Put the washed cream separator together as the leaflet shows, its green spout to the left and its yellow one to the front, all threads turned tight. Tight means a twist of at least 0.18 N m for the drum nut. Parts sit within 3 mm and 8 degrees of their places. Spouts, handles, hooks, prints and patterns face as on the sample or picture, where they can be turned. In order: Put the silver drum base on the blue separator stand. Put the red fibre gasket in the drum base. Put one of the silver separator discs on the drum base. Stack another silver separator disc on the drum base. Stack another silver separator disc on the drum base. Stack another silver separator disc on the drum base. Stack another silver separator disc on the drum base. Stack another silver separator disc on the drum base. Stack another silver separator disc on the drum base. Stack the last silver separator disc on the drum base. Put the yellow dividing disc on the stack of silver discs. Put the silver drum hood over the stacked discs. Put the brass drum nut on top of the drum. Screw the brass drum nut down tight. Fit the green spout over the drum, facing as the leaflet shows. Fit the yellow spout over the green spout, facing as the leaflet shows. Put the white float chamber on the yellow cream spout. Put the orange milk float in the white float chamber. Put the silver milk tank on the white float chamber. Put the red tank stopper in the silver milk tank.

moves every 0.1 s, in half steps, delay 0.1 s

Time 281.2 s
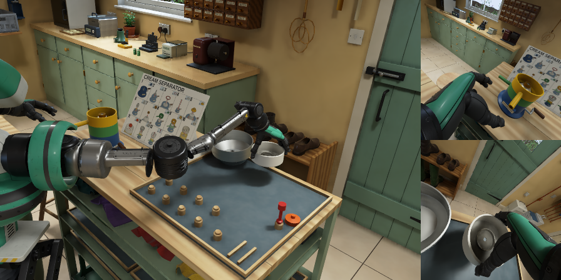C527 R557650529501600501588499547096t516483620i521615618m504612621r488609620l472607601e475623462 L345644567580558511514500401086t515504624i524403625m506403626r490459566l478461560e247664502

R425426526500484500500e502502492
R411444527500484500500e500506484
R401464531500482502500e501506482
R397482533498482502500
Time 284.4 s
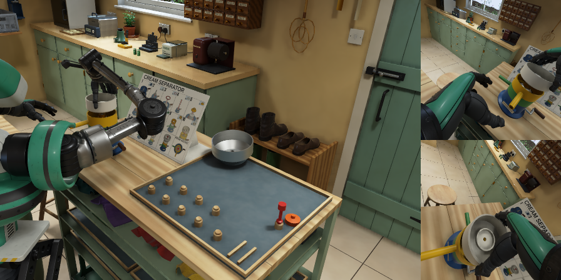C527 R394632585500600499507501600096t516483620i521615619m504611622r488609620l472607601e454616512 L345644567580558511514500401086t515504624i524403625m506403626r490459566l478461560e247663501

hold
hold
hold
hold
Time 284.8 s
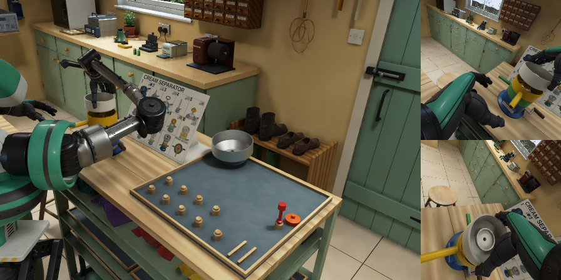C527 R393632585500600500506500600096t516483620i521615619m505611622r488609620l472607601e454615512 L345645567580558511514500401086t515504624i524403625m506403626r490459566l478461560e247663501

hold
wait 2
R504512496502500498500
R506524492502500494500
R506524494
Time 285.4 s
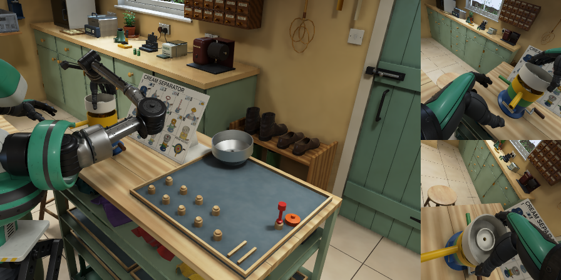C527 R394634585502600501507499600096t516483620i521615619m505611622r488609620l472607601e455616511 L345644567580558511514500401086t515504624i524403625m506403626r490459566l478461560e247663501

R502518498
R500514500
R500512498t497506501i499489504m500495501
R500506498t500502501i500496502m500498501
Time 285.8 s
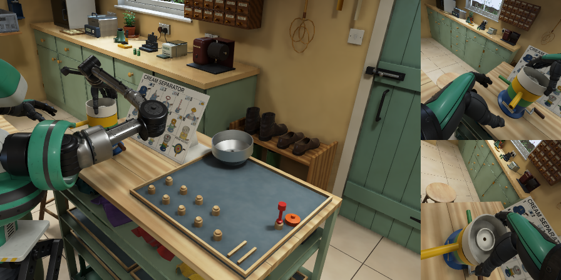C527 R394638584503600501506499600096t515483620i521615619m505611622r488609620l472607601e456617510 L345644567580558511514500401086t515504624i524403625m506403626r490459566l478461560e247663501

Rt500499500i500501500m500501500r500501500
R500500500t500499499i500501499m500501499r500502499l500502499
Rt500499499i500500499m500502498r500502498l500502498
Rt498498499i500501499m500502498r500503498l500503498
Rt500495497i500505496m500507495r500508495l501504497
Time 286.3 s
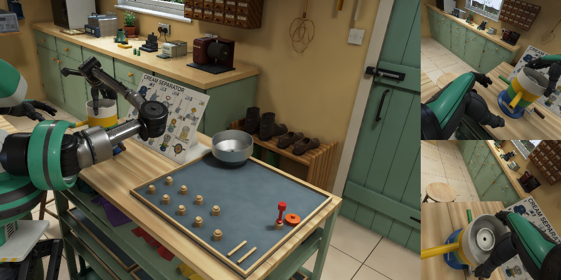C527 R394638585503600501506499600096t515480619i521617617m505613621r488611619l472607601e456617510 L345644567580558511514500401086t515504624i524403625m506403626r490459566l478461560e247663501

Rt501489494i500509493m500509494r500512492l500510492
Rt501492494i500506495r500509494
Rt499496496i500501499r500505496
Rt499500499i500498502l499504496
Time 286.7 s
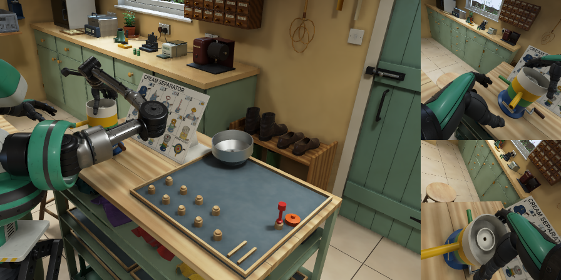C527 R394638584503600501506499600096t516471613i521625611m504622615r488622612l472615594e456617510 L345644567580558511514500401086t515504624i524403625m506403626r490459566l478461560e247663501

Rr500501499l499503497
hold
hold
R500484500
R500466500
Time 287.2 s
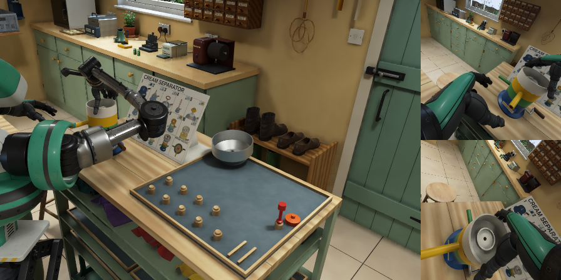C527 R394638584503600501507499600096t515471613i521623613m504623615r487624610l471618591e456617510 L345644567580558511514500401086t515504624i524403625m506403626r490459566l478461560e247663501

R498454498
R498452498
R500460500
R500472500
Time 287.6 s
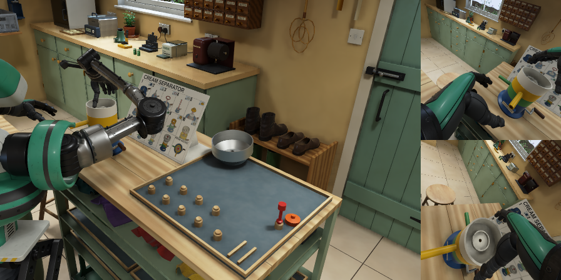C527 R394630584503600501506499600096t515471613i521623613m504623615r487624610l471618591e454615512 L345644567580558511514500401086t515504624i524403625m506403626r490459566l478461560e247663501

R500486500
hold
hold
hold
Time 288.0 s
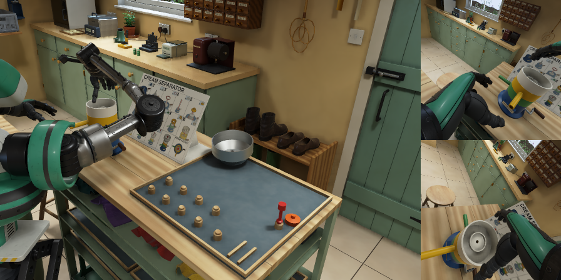C527 R394626584503600501506499600096t515471613i521623613m504623615r487624610l471618591e453613512 L345644567580558511514500401086t515504624i524403625m506403626r490459566l478461560e247663501

Ri500499501
Rt500503503i501495504m500498501r500491504l499500500
Rt502509506i502489508m501493505r500456505l501480512
Rt501513509i502486509m501487509r501425482l505443511
Rt500513507i501487507m502486509r502432458l507426483
Rt501509505i501493504r501464454l506446456
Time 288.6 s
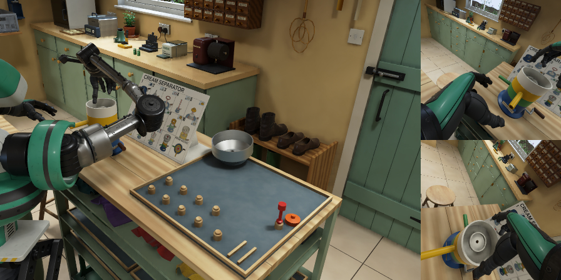C527 R394626584503600501506499600096t516483621i523609623m506611623r489549595l476560600e453613512 L345644567580558511514500401086t515504624i524403625m506403626r490459566l478461560e247663501

Rt499504501r501491476
Rt499502501r501499490l501497482
Rr500501497l500500496
R508490494500502500500t500508502i500491501m500494500r500500497l500501498
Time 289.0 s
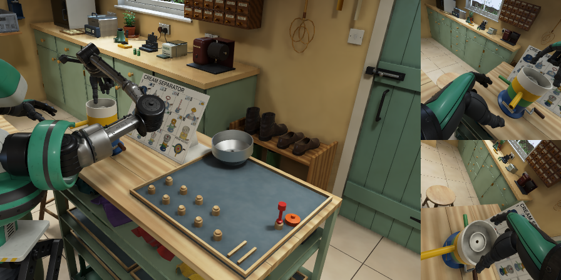C527 R394626584503600501506499600096t515488623i524606624m507606625r490540568l479538561e453613512 L345644567580558511514500401086t515504624i524403625m506403626r490459566l478461560e247663501

R520476487500504500500t500513501i500485501m500489500
R543474471502508500500t500514501i500486501m500488500
R569486454502512500500i500488500m500488500e546502449
R588504445500514500500i500488500m500488500e556510430
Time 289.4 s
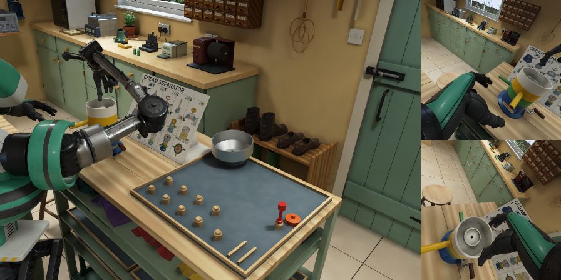C527 R401623580503600501511498599078t515500625i524591626m507595625r490540567l478539560e456613509 L345644567581558511514500401086t515504624i524403625m506403626r490459566l478461560e247663501

R592518443498516500500i500489500m500488500
R590520443500516500500t500501498i500488500m500488500
R590524443500518500500t500507499i500488500m500488500
R590524443500520500500t500511500i500494500m500488500
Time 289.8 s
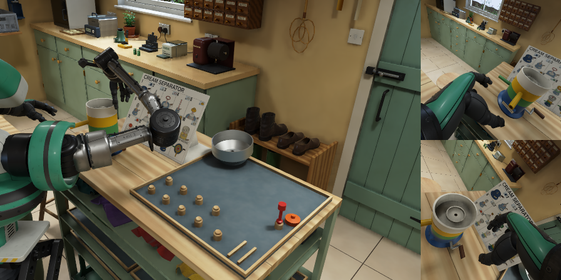C527 R423627566503600502524498597054t515506624i524573626m507577625r490540566l478539560e470618488 L345644567581558511514500401086t515504624i524403625m506403626r490459566l478461560e247664502

R588524443498522500500t500512500i500495500m500495500
R588524443498522500500t500512500m500495500
R590524445500522500500t500511500
R590524445500522500500t500505499i499496499m500495499r500500499l501500499
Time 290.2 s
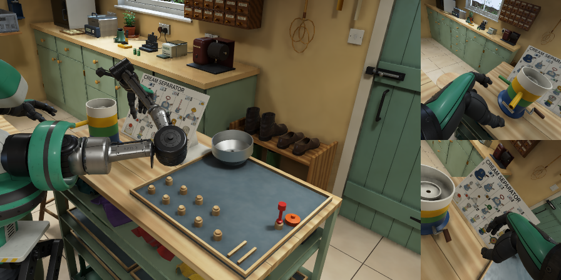C527 R440632555502600501538498592035t515519624i524569626m507570625r490540566l478539560e474622473 L345644567581558511514500401086t515504624i524403625m506403626r490459566l478461560e247664502

R590524443500524500500t499500500i500499500m500499500l501500500
R588524443500526502500t500501500m500499500e497524414
R588524443498526502500t501511498i499496499m500496499r500500498l500500499e490522420
R590524445498526500500t500502500i500501500m500501500r500500501l500499500e486516424
